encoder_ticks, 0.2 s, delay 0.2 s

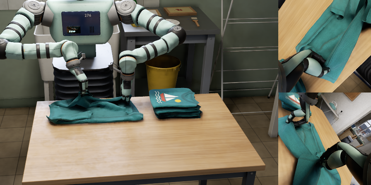R joints 73 40 -72 121 65 -91 96, 426 -3 96, -1 -1 -100, 88 48 -1, 0, tips 12 37 103, 17 47 105, 3 45 104. L joints 64 62 -71 115 103 -95 95, 384 192 39, -61 1 -79, -79 0 61, 0, tips 13 -35 103, 18 -47 105, 3 -45 104. Torso joints 239. Base. Camera 2079 33 941, -88 12 -46, 12 99 2
2874,2506,1224,3426,2793,1017,3142,0,12,37,103,17,47,105,3,45,104,2778,2753,1242,3353,3217,966,3130,0,13,-35,103,18,-47,105,3,-45,104,239,0,0,2048

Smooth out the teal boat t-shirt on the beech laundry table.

2861,2483,1219,3379,2758,1056,3102,0,14,47,98,17,37,101,3,43,103,2767,2778,1251,3374,3190,980,3124,0,14,-46,99,17,-38,101,3,-43,103,239,0,0,2048
